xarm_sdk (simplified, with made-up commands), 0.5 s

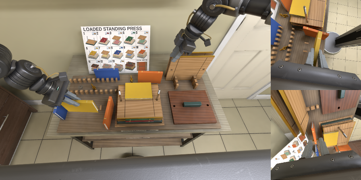R 607 -221 260, 4 31 -95, -100 2 -3, 24. L 405 235 215, -2 -48 -88, -100 9 -2, 14. Base. Camera 121 -4 723, 55 -3 -84, -6 -100 0
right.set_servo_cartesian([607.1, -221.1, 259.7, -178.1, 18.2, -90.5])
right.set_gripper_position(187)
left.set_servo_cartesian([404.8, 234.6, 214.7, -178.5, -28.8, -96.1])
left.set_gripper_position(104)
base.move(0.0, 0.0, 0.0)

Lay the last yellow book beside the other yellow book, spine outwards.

right.set_servo_cartesian([642.9, -331.9, 261.7, -179.8, 27.1, -91.3])
right.set_gripper_position(146)
left.set_servo_cartesian([379.8, 197.1, 233.6, -153.3, -36.4, -117.6])
left.set_gripper_position(50)
